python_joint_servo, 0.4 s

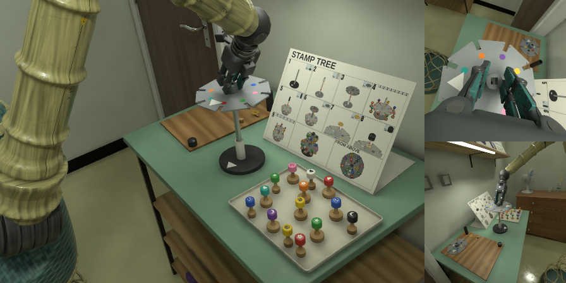R joints 160 20 6 110 21 -46 -93, 699 -172 273, 13 58 -81, 97 -23 -1, 31. Torso joints 499. Base. Camera -14 -983 779, 51 67 -54, 73 -67 -15
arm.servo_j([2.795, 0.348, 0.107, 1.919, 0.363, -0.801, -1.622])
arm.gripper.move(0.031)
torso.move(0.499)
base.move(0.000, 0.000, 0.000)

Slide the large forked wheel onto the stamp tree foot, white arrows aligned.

arm.servo_j([2.789, 0.346, 0.104, 1.924, 0.374, -0.793, -1.637])
arm.gripper.move(0.021)
